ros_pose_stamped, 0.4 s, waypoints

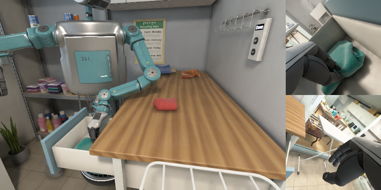R 506 -260 1007, 22 16 -96, 79 55 27, 28, tips 15 25 124, 21 68 126, 5 68 126. L 418 -7 702, 14 -6 -99, -92 37 -15, 2, tips 16 -35 125, 22 -53 126, 4 -52 127. Base. Camera 1049 116 1163, -92 18 -36, 19 98 -2
right_pose: {position: {x: 0.5058, y: -0.2604, z: 1.0072}, orientation: {x: 0.460, y: 0.877, z: 0.123, w: 0.063}}
right_gripper: {position: 0.0277}
right_thumb: {thumb_x: 0.0149, thumb_y: 0.0252, thumb_z: 0.1243}
right_index: {index_x: 0.0210, index_y: 0.0681, index_z: 0.1256}
right_middle: {middle_x: 0.0046, middle_y: 0.0677, middle_z: 0.1257}
left_pose: {position: {x: 0.4184, y: -0.0073, z: 0.7025}, orientation: {x: -0.558, y: 0.826, z: -0.064, w: 0.040}}
left_gripper: {position: 0.0022}
left_thumb: {thumb_x: 0.0156, thumb_y: -0.0348, thumb_z: 0.1251}
left_index: {index_x: 0.0220, index_y: -0.0526, index_z: 0.1264}
left_middle: {middle_x: 0.0038, middle_y: -0.0515, middle_z: 0.1267}
base: {forward: 0.0000, left: 0.0000, turn_left: 0.000}

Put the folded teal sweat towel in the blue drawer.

right_pose: {position: {x: 0.5061, y: -0.2605, z: 1.0070}, orientation: {x: 0.460, y: 0.877, z: 0.123, w: 0.063}}
right_gripper: {position: 0.0280}
right_thumb: {thumb_x: 0.0150, thumb_y: 0.0258, thumb_z: 0.1244}
right_index: {index_x: 0.0210, index_y: 0.0675, index_z: 0.1252}
right_middle: {middle_x: 0.0046, middle_y: 0.0679, middle_z: 0.1257}
left_pose: {position: {x: 0.4165, y: -0.0059, z: 0.6993}, orientation: {x: -0.558, y: 0.827, z: -0.057, w: 0.039}}
left_gripper: {position: 0.0017}
left_thumb: {thumb_x: 0.0156, thumb_y: -0.0308, thumb_z: 0.1241}
left_index: {index_x: 0.0211, index_y: -0.0645, index_z: 0.1264}
left_middle: {middle_x: 0.0041, middle_y: -0.0646, middle_z: 0.1266}
base: {forward: 0.0001, left: 0.0000, turn_left: 0.000}
